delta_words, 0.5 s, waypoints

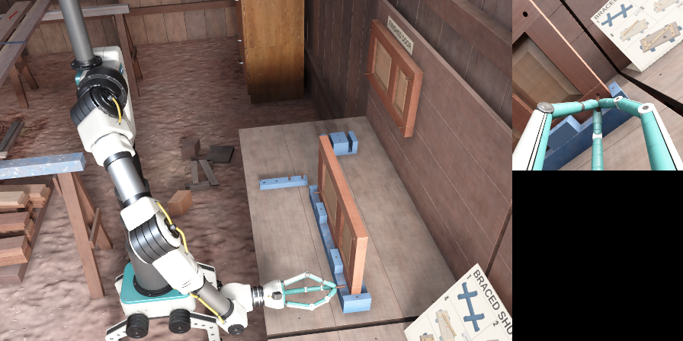R 160 1146 888, 99 1 11, 3 94 -34, 2, tips 0 -6 198, 6 3 199, -9 5 199. Base. Camera 1972, -3 62 79, 100 5 0

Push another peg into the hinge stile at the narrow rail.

R right 5 up 1 near 2 tipaway 0 close 2t500508497i486494494m516492493 B500500500
